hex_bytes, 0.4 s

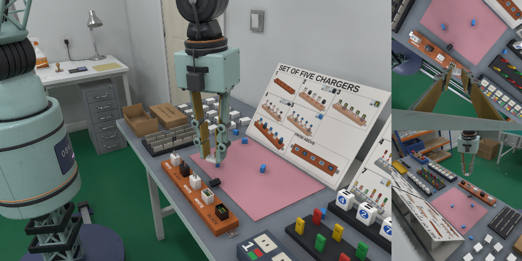R 23 359 599, 3 100 -2, 84 -4 -54, 32. Base. Camera 536, -2 45 89, 100 5 0

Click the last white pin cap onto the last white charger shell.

7BB744A857FC7E3B9BFFF800800800
